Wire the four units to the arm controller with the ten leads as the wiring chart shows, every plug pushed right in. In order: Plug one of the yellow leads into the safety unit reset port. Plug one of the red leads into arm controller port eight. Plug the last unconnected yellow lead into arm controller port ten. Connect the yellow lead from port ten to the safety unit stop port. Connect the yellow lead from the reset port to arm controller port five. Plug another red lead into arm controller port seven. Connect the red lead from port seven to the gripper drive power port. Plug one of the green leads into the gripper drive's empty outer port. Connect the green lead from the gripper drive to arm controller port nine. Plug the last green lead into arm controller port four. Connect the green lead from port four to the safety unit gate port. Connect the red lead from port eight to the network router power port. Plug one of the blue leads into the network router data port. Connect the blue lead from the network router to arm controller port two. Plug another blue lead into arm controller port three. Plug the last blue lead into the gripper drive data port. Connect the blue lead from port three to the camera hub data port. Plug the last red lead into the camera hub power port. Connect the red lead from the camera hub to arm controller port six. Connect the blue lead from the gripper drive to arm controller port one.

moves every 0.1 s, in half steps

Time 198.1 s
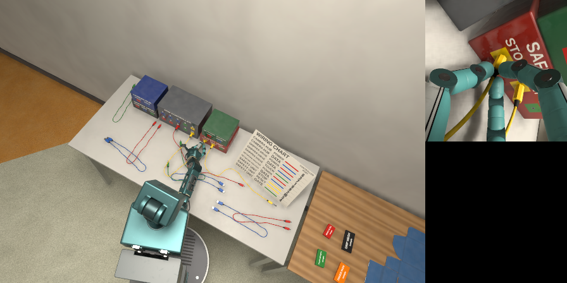C561 R510898460544534583584453474007t500488652i510506652m490506653e479860346

Rt500508496i491495495m510494494
Rt500504498i496497498m506496497
R498498498
R498496500t500504498i497498499m506496497
R500494500t500505498i496498498m508496496
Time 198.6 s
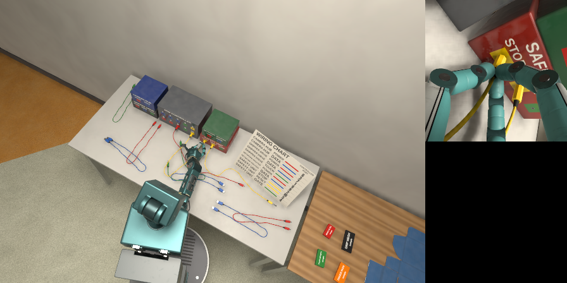C561 R510898460545534583584453474003t500489652i507504651m490505652e479861346

hold
R502496502t500506497i496498497
R502496506i495497497m509495495
R506496510t500507497
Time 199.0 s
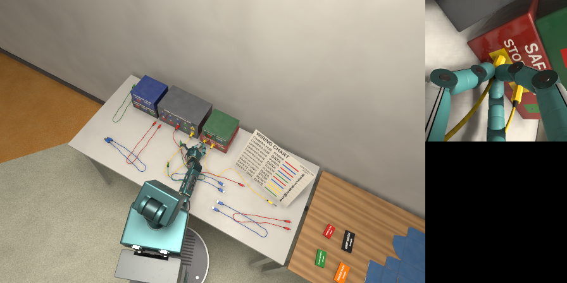C561 R510898460544535583585453474002t500490652i506504650m491505652e479860346

R508498514
R508498516
R510498520
R512498522
